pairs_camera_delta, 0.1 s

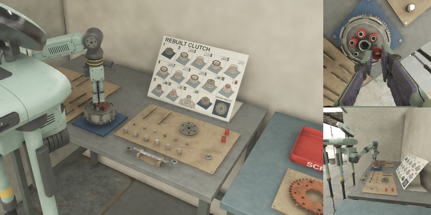R -257 -44 1417, -2 85 53, 31 51 -81, 16. Base. Camera 856, 3 -85 -53

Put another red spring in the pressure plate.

position x=-4 y=+3 z=+4 rotation rx=+0.2 ry=+0.1 rz=+0.6 grip=-5
